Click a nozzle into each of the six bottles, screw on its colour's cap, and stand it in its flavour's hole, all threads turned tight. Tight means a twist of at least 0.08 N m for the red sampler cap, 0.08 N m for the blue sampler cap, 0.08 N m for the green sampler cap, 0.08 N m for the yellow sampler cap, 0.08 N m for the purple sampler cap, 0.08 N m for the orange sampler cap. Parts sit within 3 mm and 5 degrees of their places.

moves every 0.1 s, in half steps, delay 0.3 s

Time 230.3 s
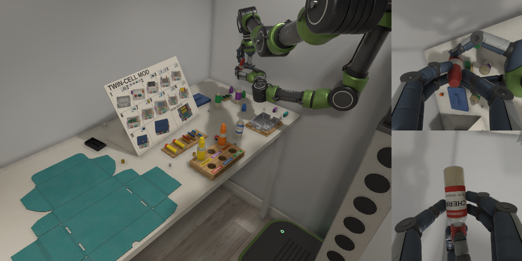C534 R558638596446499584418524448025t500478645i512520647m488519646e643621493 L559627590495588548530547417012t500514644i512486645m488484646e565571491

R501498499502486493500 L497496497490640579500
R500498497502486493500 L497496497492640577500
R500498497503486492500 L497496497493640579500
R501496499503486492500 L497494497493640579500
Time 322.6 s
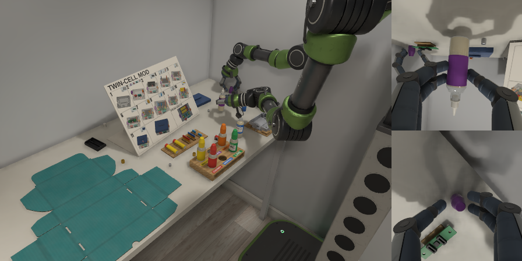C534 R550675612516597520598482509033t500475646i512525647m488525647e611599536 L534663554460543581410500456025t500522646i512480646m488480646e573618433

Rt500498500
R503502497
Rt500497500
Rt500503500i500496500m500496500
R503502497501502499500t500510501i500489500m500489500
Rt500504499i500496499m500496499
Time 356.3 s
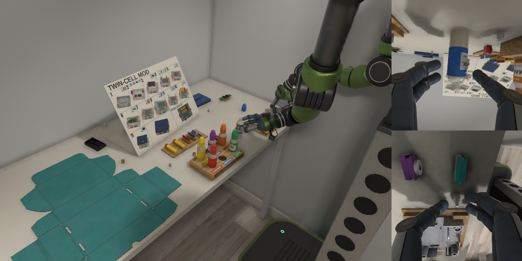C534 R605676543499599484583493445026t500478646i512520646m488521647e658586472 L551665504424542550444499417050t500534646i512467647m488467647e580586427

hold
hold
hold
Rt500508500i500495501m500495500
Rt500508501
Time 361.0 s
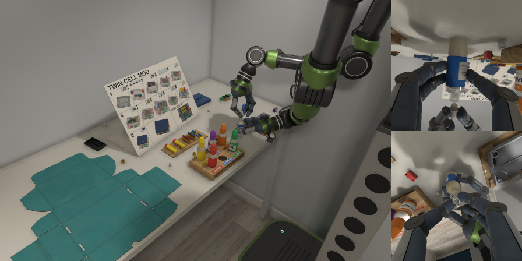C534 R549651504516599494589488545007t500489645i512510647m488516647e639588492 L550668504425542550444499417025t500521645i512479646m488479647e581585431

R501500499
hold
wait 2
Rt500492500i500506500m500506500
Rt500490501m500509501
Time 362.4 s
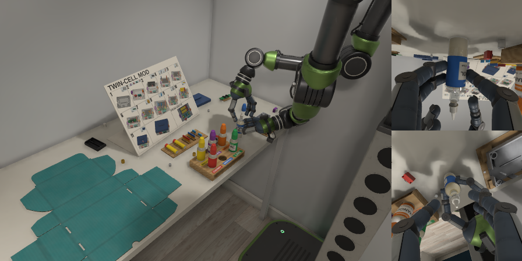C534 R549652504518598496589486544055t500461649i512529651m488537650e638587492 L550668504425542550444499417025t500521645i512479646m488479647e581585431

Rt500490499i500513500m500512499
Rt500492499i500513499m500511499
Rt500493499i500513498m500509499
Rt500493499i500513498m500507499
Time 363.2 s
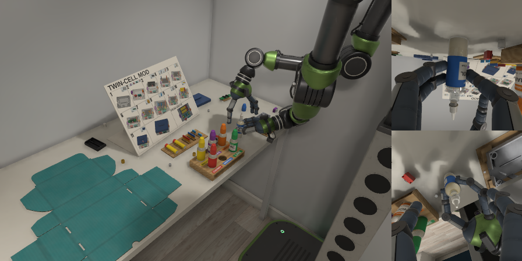C534 R549652504518598496589486544111t500432647i512559650m488562649e638587492 L550668504425542550444499417025t500521645i512479646m488479647e581585431

R498530504499446520500i500502499
R498534504499438523500
R500538503499438523500
R500550500500446518500
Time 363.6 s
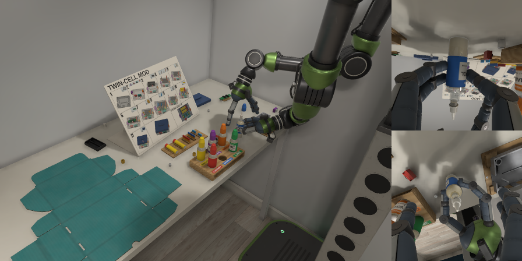C534 R549655504514599498582490556126t500424646i512573647m488573647e638587492 L550668504425542550444499417025t500521645i512479646m488479647e581585431

R500562500499460514500
R500564500500476508500
R501558499
R501546499
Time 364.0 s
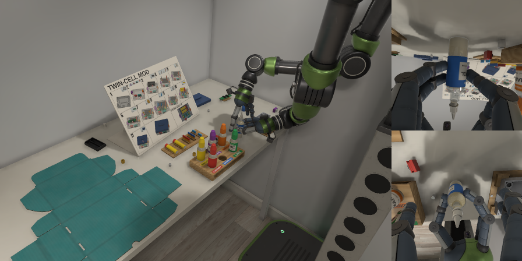C534 R549661505503600500561498579126t500424646i512574647m488574647e638587492 L550668504425542550444499417025t500521645i512479646m488479647e581585431

R501536499
R501528499
R504522499
R504518499
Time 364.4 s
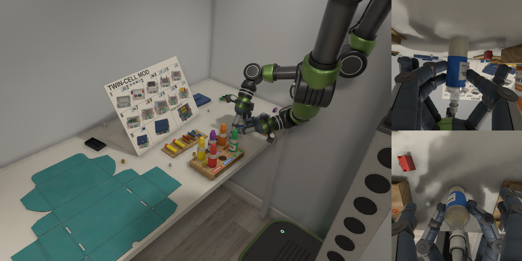C534 R548670505500600500555500583126t500424646i512574647m488574647e636587493 L550668504425542550444499417025t500521645i512479646m488479647e581585431

R506516497
R506514497
hold
R506510497500500500500
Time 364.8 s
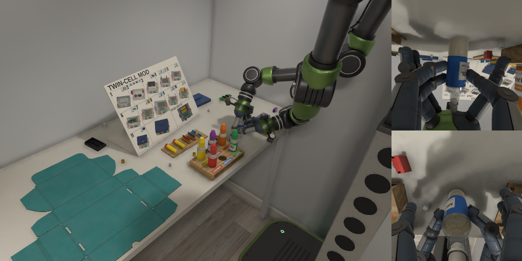C534 R548673505500600500555500583126t500424646i512574647m488574647e635587494 L550668504425542550444499417025t500521645i512479646m488479647e581585431

hold
R506510497
hold
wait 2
R506512497
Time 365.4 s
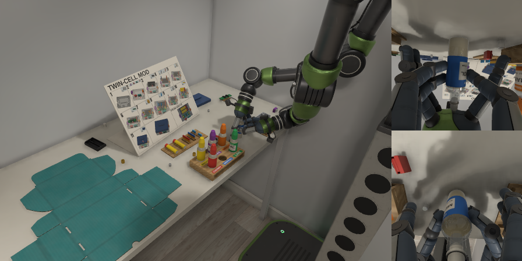C534 R548674505499600500555500583126t500424646i512574647m488574647e635587494 L550668504425542550444499417025t500521645i512479646m488479647e582585432

R507518496
R510524496
R513528496
R513530496
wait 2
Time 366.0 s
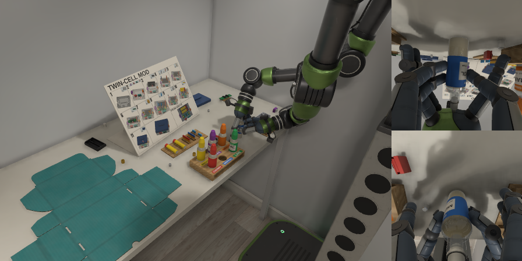C534 R548674505499600500555500583126t500424646i512574647m488574647e634587494 L550668504425542550444499417025t500521645i512479646m488479647e582585432

hold
hold
R507510496t500509500i500491500m500491500
R503490497t500512500i500488500m500488500
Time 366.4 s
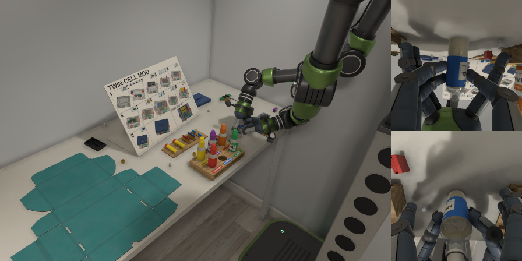C534 R549675505499600500555500583126t500424646i512574647m488574646e634587494 L550668504425542550444499417025t500521645i512479646m488479647e582585432

R501456499i500489500m500488500
R501422499t500510499i500490499m500489499
R500402497t500510500i500489500m500489500
R504404502t500511500i500489500m500488500
R510416529500502500500t500511500i500488500m500487500
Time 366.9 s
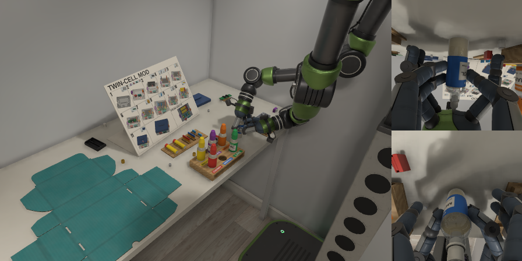C534 R549672505500600500555500583108t500436646i512562647m488561647e635587494 L550668504425542550444499417025t500521645i512479646m488479647e581585431

R518430565500504500500t500511500i500488500m500488500 L500496497
R526456606500508500500t500511500i500489500m500488500 L496478498
R531486636501512499500t500511500i500488500m500488500 L490452498499502501500
R536510653501514499500t500511500i500488500m500488500 L478420496498508504500
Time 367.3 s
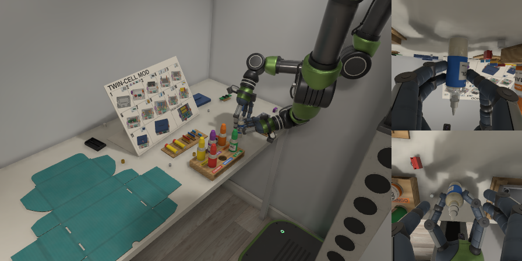C534 R549658507500600500556500583081t500449646i512548647m488547647e639588492 L550668504425542550444499417025t500521645i512479646m488479647e581585431

R539522659501516499500t500497500i500488500m500488500 L462392494498516507500
R540528661501516499500t500501499i500496500m500497500 L444368489497522511500
R541528659501516499500t500514497i500492498m500492498 L428356486496528514500
R538530649501514499500t500504500i500496500m500497500 L407360484496532517500
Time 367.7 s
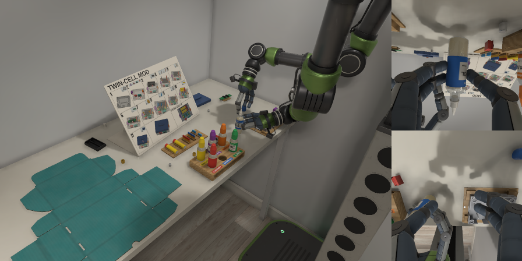C534 R554655527500600500560500580055t500462646i512534647m488533647e638587495 L548660504426543551443498418025t500521645i512479646m488479647e579587425

R534530633501512499500t500508500i500495500m500496500 L386374484498534518500
R526534600t500503501m500498501 L364406480496536520500
R518536567 L347438479496536520500
R511528536501502501500t500505500 L335472479495538521500
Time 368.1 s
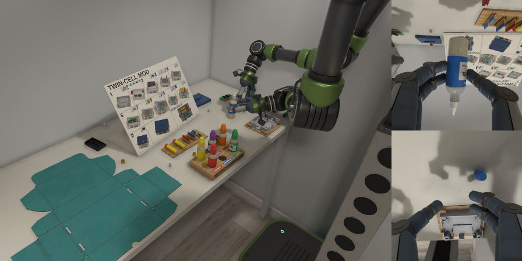C534 R560660551500600499567500574042t500467645i512527646m488527646e632585504 L537640503431540561431493428025t500521645i512479646m488479647e573588405

Rt500516496i500488497m500488497 L334500477496536520500
Rt500502500i500500501m500499500 L345522478496532517500
Ri500502501m500502501 L365538479495526512500
Rm500506501 L393542483497518508500
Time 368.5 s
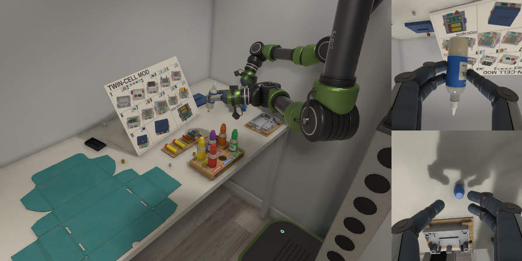C534 R562665562500600500569500573035t500473645i512525646m488525647e628583513 L514630501441535572420484442025t500521645i512479646m488479647e576586391

L419540487497512506500
Ri500501500m500501500 L449528492
hold
hold
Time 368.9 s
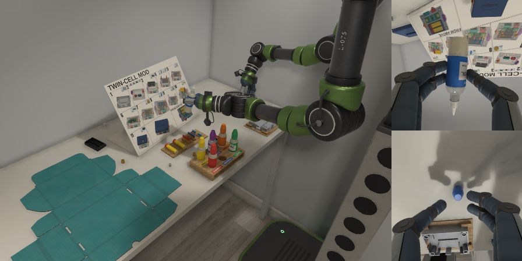C534 R562665563500600500569500572033t500474645i512524647m488524647e628582513 L493635499449533579414477454025t500521645i512479646m488479647e582587395

hold
hold
hold
R500508500
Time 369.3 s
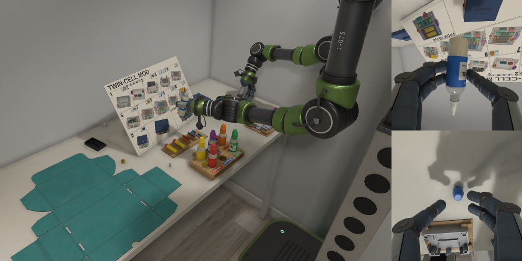C534 R562665563500600500569500573034t500474645i512525647m488525647e628582513 L489637498450533580413476456025t500521645i512479646m488479647e581587399

R500516500
R500528500
R500538500501500499500
R501542501
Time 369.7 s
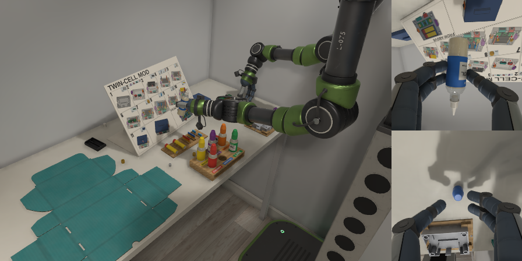C534 R562666563500600500569500573034t500474645i512525647m488525647e628582513 L489637498450533580413476456025t500521645i512479646m488479647e581587400

R503544500
R501538499
R501530499
R501518499
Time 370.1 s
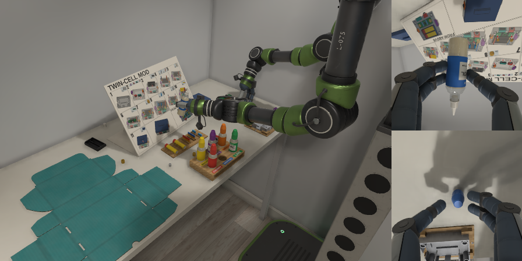C534 R562672563500600500569500572034t500474645i512525647m488525647e626581515 L489637498450533580413476456025t500521645i512479646m488479647e581587400

hold
hold
hold
hold
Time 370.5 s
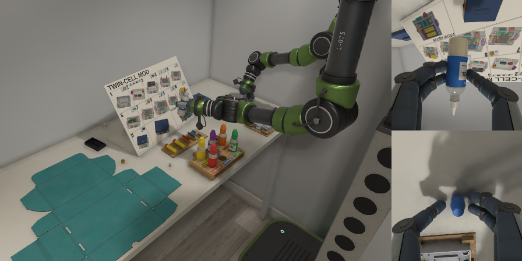C534 R562677563500600500569499573034t500474645i512525647m488525647e624580518 L489637498450533580413476456025t500521645i512479646m488479647e581587400

R501498499500502500500t500508500i500491500m500492500
R501498499500504500500t500502499i500497499m500498499
Rt500509497i500492498m500493498
R501498499500504500500t500505500i500494500m500495500
Rt500503501i500496501m500497501
